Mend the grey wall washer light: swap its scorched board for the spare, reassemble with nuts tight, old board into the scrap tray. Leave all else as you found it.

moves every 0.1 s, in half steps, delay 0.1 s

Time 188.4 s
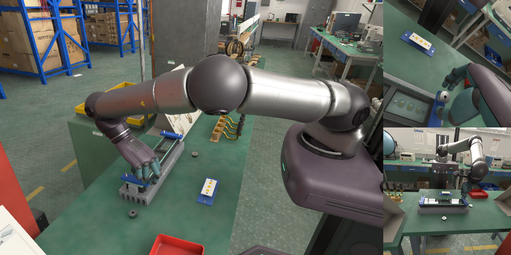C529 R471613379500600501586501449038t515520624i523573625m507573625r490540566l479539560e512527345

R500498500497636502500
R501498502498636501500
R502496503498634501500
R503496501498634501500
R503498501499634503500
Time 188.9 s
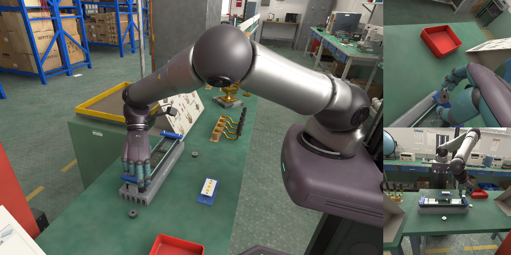C529 R470613378501600500504500400038t515520624i523573625m507573625r490540566l479539560e515517349

R503498501501636502500
R504498503501636502500e556454437
R504498503500636500500
R504500503501634502500
R504502503501634502500e575474420
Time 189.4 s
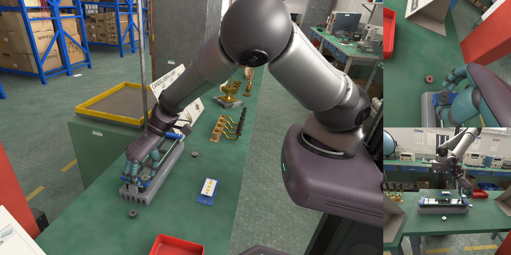C529 R470613378500600500418500443038t515520624i523573625m507573625r490540566l479539560e525506339

R505500502503628501500
R505498502503590501500e554484449
R505496502503548501500
hold
hold
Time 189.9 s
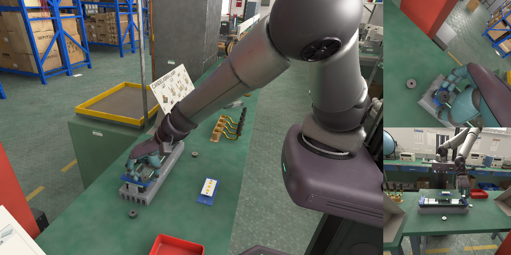C529 R471613379500600500401500517038t515520624i523573625m507573625r490540566l479539560e537501327

hold
hold
R500500500t500505500i500496500m499495500
hold
R500500500498498501500i500495500
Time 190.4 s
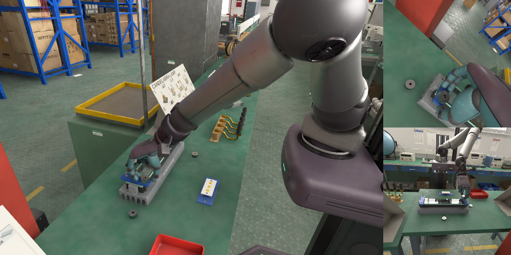C529 R471613379500600500402500519034t515522624i523571625m506571625r490540566l479539560e538501326

Rt500504500i500495500m500496500
R503498501500498500500t500504500m500496500
R504498503500498500500t500504500i500495500m500496500
Rt500504500i500495500m500496500
R503498501500492500500t500499500i500495500m500496500
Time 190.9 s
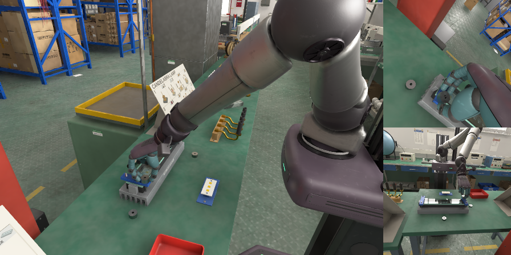C529 R470613378500600500402500517022t515528624i524564625m506565625r490540566l479539560e538501327

R503500501500456500500i501500500m500495500
R503500501500416500500t500504499i500498499m500499499e453522535
R504500503500388500500t501512497i499495498m500497498r500500498l500500498
R504498503498378501500t501518496i498492498m500494497r500500497e430532568
R503496501498376501500t501517495i498492498m500493497l501500497
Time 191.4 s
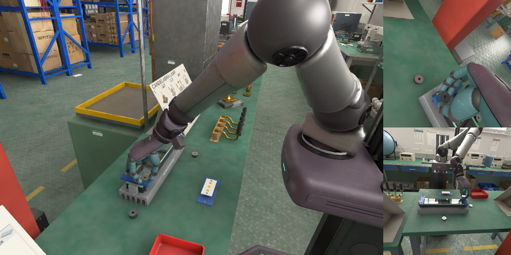C529 R470613378500600501405501470018t515529624i524562625m506562625r490540565l478540559e531504331

R503498501497374499500r500500497
R503498501497374499500i499492497r500500497l501501498e442544564
R502498503497372499500t500517495l501500498
R503498501497370499500r500500497l500500498
R503498501497368499500
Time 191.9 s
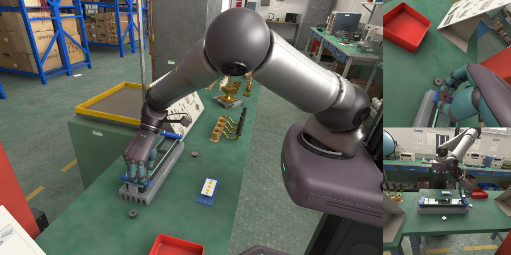C529 R470613378500600501467501406017t516530624i524561625m506562624r490540561l479540555e519512345

R501496502500366500500m500494498r500500497l500500498e468558520
R501496502500364500500
R501498502500362500500r500501498l500501498
R501498502499362498500
R503498501499362498500
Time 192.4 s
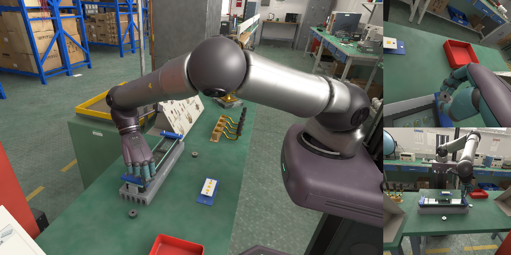C529 R470613379499600500553501415017t515530624i524562625m506562625r490540558l479540553e512523349

R503498501502362499500t500516495r499501499l500501499
R502498499502362499500
R502498499502362499500
R502498499500362500500r500501499
R502498499500362500500e564512389
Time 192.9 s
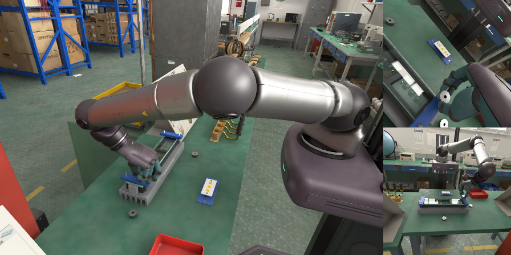C529 R470613379500600500599500511017t515530624i524561625m506562625r490542557l478542551e515528338

R502498499502360499500e581530373
R502498499502360499500e597538369
R502498499503360501500e603526384
R503498501501362502500e604504403
R503498501501362502500
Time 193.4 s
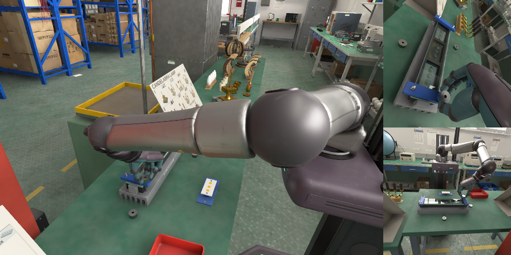C529 R470613379501600499543501590017t515530624i524562625m506562625r490542556l478542551e532532314

R503498501501362502500
R503498501502362503500
R503498501502368503500
R504496500502408503500
R503496501502450503500
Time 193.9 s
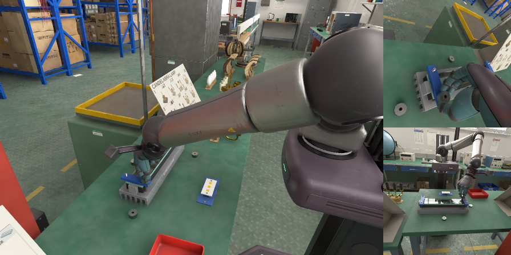C529 R470613379502600499447502585017t515530624i524561625m506562625r490542556l478542551e544514311

hold
hold
R503498501499500503500t500511497i499494499m500496499r500501499l500500499
hold
hold
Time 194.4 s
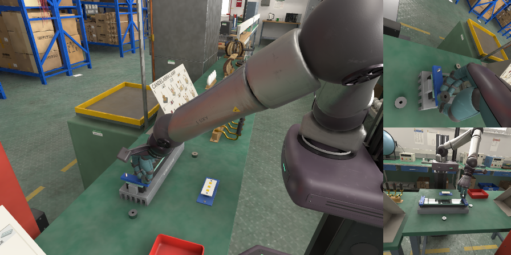C529 R470613378500600500436500577017t515530624i524562625m506562625r490543556l478542551e544505317

R503498501t500506499i499497499m500497499
R503496501500502500500t500501500i500500499m500499500r500499501l500500501
Rt500498500i500502500m500502500
R503496501500510500500t500496500i500504500m500504500
R502498503500544500500t500491500i500510500m500510500r500499502l500500501
R501498502500584500500m500510500r500500504l501498505e509626422
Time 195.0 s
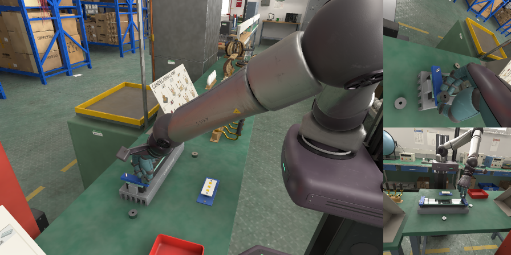C529 R470613379500600500440500580023t515527624i524565625m506565625r490542556l478542551e544506316

R502498499500616500500t500495500m500506500r500499503l501499504
R502496499501630502500r500499506l501497504
R503496501502634499500l501499503
R504498503502636499500r500499505l501499504
R504498503502636499500r500500502
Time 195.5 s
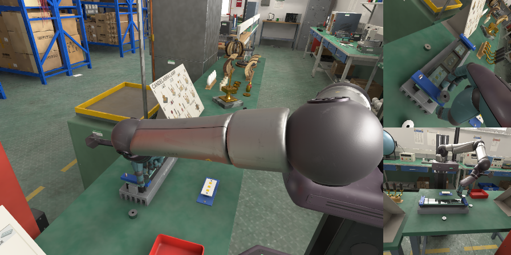C529 R470612378500600500520500598038t515520624i524573625m506573626r490541563l479539557e541531306

R504498503500636500500r500500502
R504498503499636498500
R503498505497636499500
R503498505497636499500
R502498503497636499500e434462616
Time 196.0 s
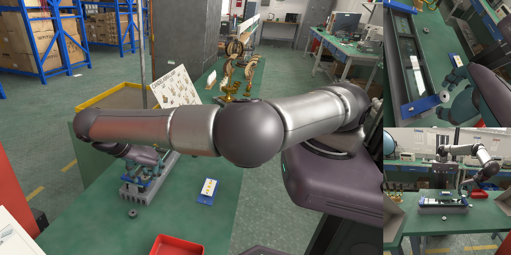C529 R470613378499600501593500536038t515520624i524573625m506573626r490540566l479539560e523539322

R504496503497636499500e448432620
R501494502496636500500e464426609
R503494501497636502500
R503496501498636501500
R503496501498636501500
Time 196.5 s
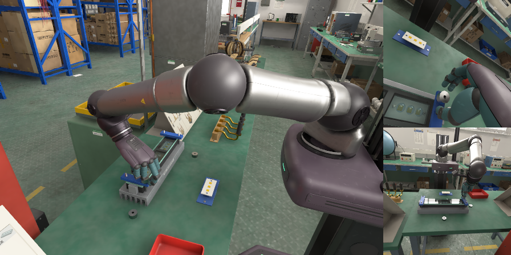C529 R471613378500600501581501442038t515520624i524573625m506573626r490540566l479539560e512529344

R501496502498636501500
R501496502497636502500
R501498502498636501500
R501498502498636501500
R503498501499636503500e541450459
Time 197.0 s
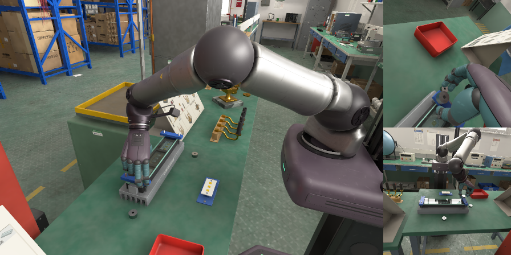C529 R470613378501600500494500400038t515520624i524573625m506573626r490540566l479539560e515518348

R504498503501634502500
R504498503501634502500
R504500503501634502500e564462426
R504500503501636502500
R505500502500636500500e577474416
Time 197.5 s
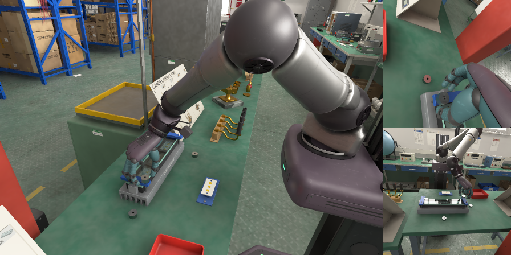C529 R470613378500600500413500451038t515520624i524573625m506573626r490540566l479539560e525508337

R505500502501628502500
R505498502501590502500
R503498501
R501498502503516501500
hold
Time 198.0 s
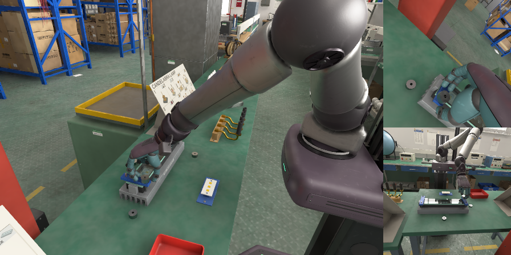C529 R471613379500600499402500518038t515520624i524573625m506573626r490540566l479539560e537503325

hold
hold
R503498501t500505500i500495500m500494500
hold
R503498501500498500500t500505500i500495500m500494500
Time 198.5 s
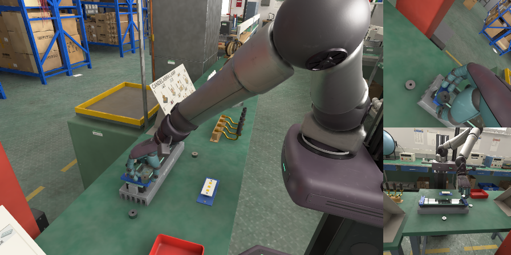C529 R470613378500600500402500518033t515522624i524571625m506571626r490540566l479539560e538503324

Rt500505500i500495500m500494500
Rt500504500i500495500m500494500
R503498501500498500500t500505500i500495500m500494500
Rt500505500i500495500m500499500
R503498501500490500500t500500499i500495500
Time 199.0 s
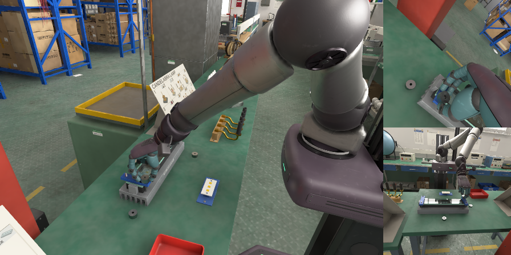C529 R470613378500600500401500517020t515528625i524563625m506563626r490540566l479539560e538503325

R503500501500456500500t500502500i499499500m500497499e475518512
R503500501500416500500t501509498i499497499m500493498r500500499l500500499
R502500503500388500500t501515496i499495498m500491496r500500497l500500497e433530556
R504498503498376501500t501520494i499493497m500490496l501500497
R504498503497372499500r500500497e429536574
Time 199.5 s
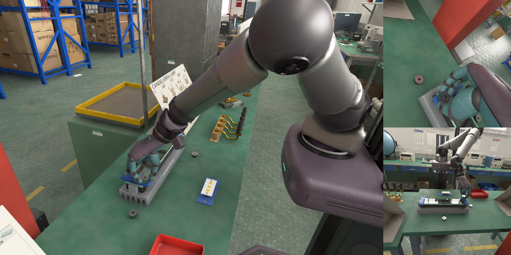C529 R470613378500600501405501470017t516529625i524561625m506562625r490540564l479539558e532506329

R504498503497372499500t499519494r500500497l501501497
R504498503497370499500t499518494m499492497
R504498503497370499500r500500497
R504498503497368499500r500500497l500500498e456552545
R503496501497366499500
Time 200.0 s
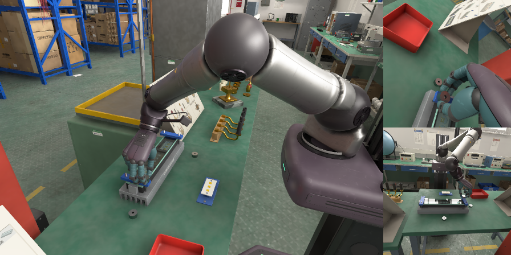C529 R471613378500600501460501408017t517530624i524561625m506561625r491540560l479540554e518513344

R501498502499364498500
R501498502499362498500t498518494r499501498l500501498
R503498501499362498500e486540503
R503498501500362500500e493528492
R502496499500362500500
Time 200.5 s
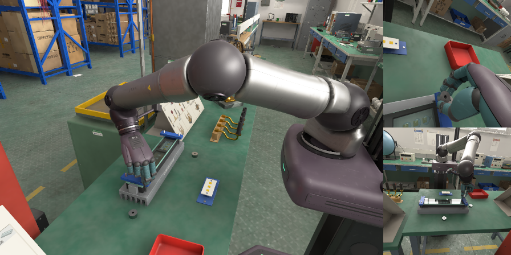C529 R471613379500600500563500423016t516530624i524561625m505562626r490541557l479541551e512524348

R502496499500362500500t498517494r500502499l500501499
R502498499499362498500
R502498499501362497500e534518417
R502498499502362499500
R503498498502362499500e567514385
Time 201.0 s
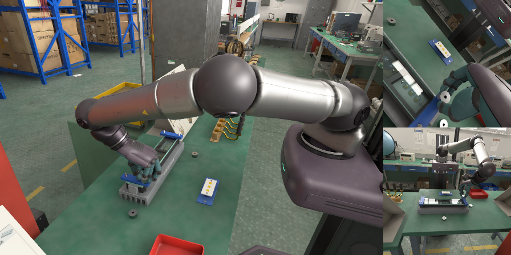C529 R470613379500600499599500512017t516530624i524561625m505562626r490543556l478542550e515527338

R503498498502362499500e583526374
R503498498502360499500t497517495e593530375
R503498498502360499500e604526383
R503496498503360501500
R503498498503362501500e595480429
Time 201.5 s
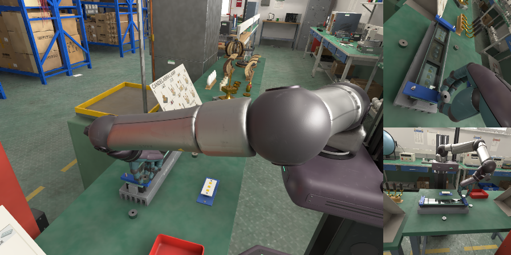C529 R470613379500600499542501591016t516530624i524561625m506562625r490543556l478542550e532531314

R503498498501362502500
R504498500501364502500
R505498502501370502500
R505496502504406503500
R504496500t496517494
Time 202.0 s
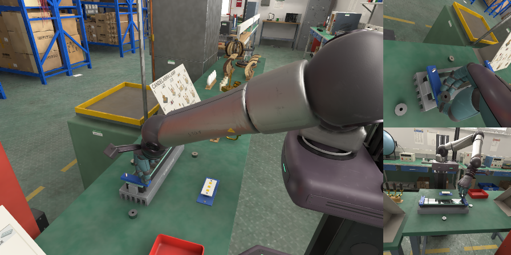C529 R470613378502600499448502586017t515530624i524561625m506562626r490543556l478542550e545515310

R504498500502480504500
hold
hold
Rt499516495m500490496
hold
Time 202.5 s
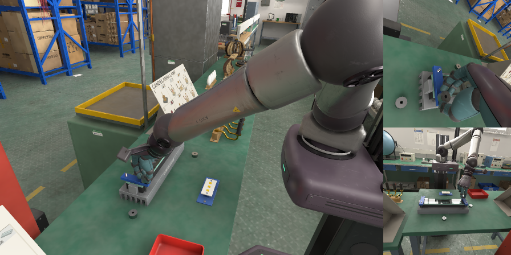C529 R470613378500600500436500577017t514531624i524562625m506563626r490543556l478542550e544505317

Rt499509498i499496499m500494498
R504496503500502500500t500501500i500499500m500499500
Rt500498500i500502500m500502500
Rt500497500i500504500m500504500
R504498503500520500500t500491500i500510500m500510500r500499502l500499501
R503496501500558500500t501491500i500511500m500510499r500498504l500498505
R502496499500596500500t501494500i500507500m500506499r500499503l500499504
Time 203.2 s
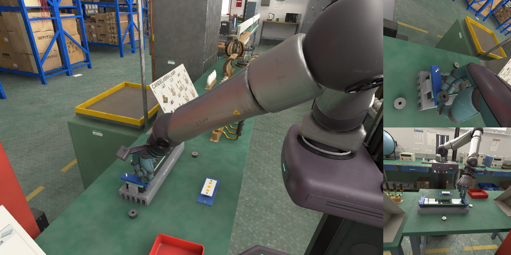C529 R471613379501600500442501581030t514524624i524569625m506570626r490542557l478541551e545506316

R501496497501620502500r500499506l501498504
R500496500501630502500l501499504
R501498502502634499500r500499505l501499504
R502498503502636499500r500499503l500501503
R504498503501636497500r500500502l500500502
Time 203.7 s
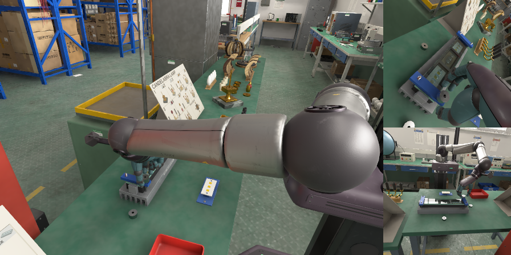C529 R470612378500600499526501597038t515520624i524574625m506574625r490540564l479539558e541534306

R504498503500636500500
R504498503499636498500m501499500r500500501
R504498503497636499500
R503498505497636499500e425478612
R503496505497636499500e439440621
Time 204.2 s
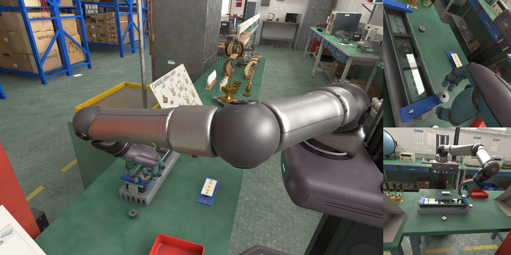C529 R471613378500600501595500531038t515520624i524574625m507573625r490540566l478539560e522540323

R502496504497636499500e452416625
R501494502498636501500e468418611
R502494499498636501500
R502494499498636501500
R502496499498636501500
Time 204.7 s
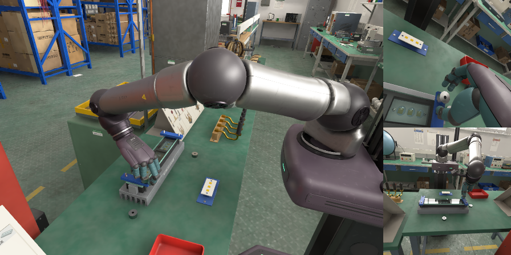C529 R471612379500600501578501437038t515520624i524574625m507573625r490540566l478539560e512527346

R500498500497636502500
R501498502498636501500
R502496503498636501500
R503496501499636503500e535448469
R504498503499636503500
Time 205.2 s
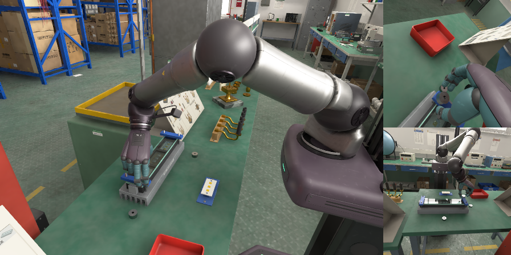C529 R470612378501600500488500401038t515520624i524574625m507573625r490540566l478539560e515516349

R503498501501634502500
R504500503500634500500e556458437
R504500503500634500500
R504500503501636502500e574470418
R504500503503636501500
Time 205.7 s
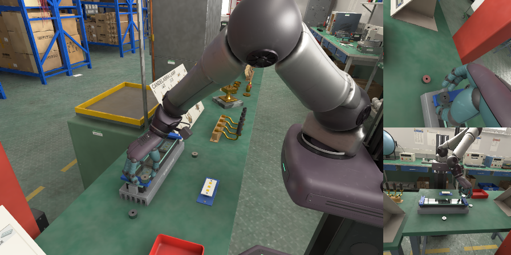C529 R470613378501600499410500456038t515520624i524574625m507573625r490540566l478539560e526506337

R505498502503618501500e571476433
R505498502503576501500
R503498501503536501500
hold
hold
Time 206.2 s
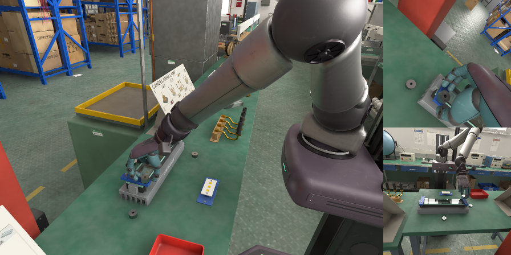C529 R471613379500600500402500518038t515520624i524574625m507573625r490540566l478539560e538501326

R502498499501500502500
R503498501
hold
hold
Rt500504500i500497500m500497500
Rt500505500i500496500m500495500
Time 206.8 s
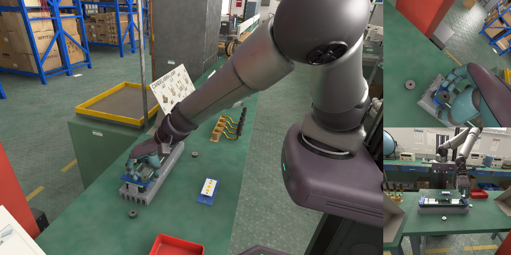C529 R471613378500600500402500518038t515520624i524574625m507573625r490540566l478539560e538501326

R503500501499498498500i500496500
Rt500504500i500496500m500495500
R501498502500498500500t500504500i500496500m500495500
Rt500504500i500496500m500495500
R503498501500498500500t500504500i500496500m500495500
